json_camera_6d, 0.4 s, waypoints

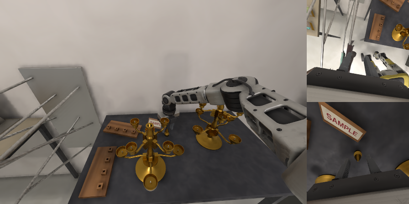R 81 156 684, 0 84 54, 90 -24 37, 47. L -384 114 168, -1 71 70, 100 -1 2, 38. Base. Head -21 33. Camera 556, 0 -84 -54
{"right": {"position": [0.081, 0.156, 0.684], "rotation": [-0.444, -0.484, 0.754, 0.896, -0.242, 0.373], "gripper": 0.047}, "left": {"position": [-0.384, 0.114, 0.168], "rotation": [-0.019, -0.704, 0.710, 1.000, -0.008, 0.019], "gripper": 0.038}, "base": [0.000, 0.000, 0.000], "head": [-0.367, 0.574]}

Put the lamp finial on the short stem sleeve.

{"right": {"position": [0.081, 0.188, 0.705], "rotation": [-0.446, -0.485, 0.753, 0.895, -0.243, 0.374], "gripper": 0.047}, "left": {"position": [-0.384, 0.114, 0.168], "rotation": [-0.019, -0.704, 0.710, 1.000, -0.008, 0.019], "gripper": 0.038}, "base": [0.000, 0.000, 0.000], "head": [-0.366, 0.574]}
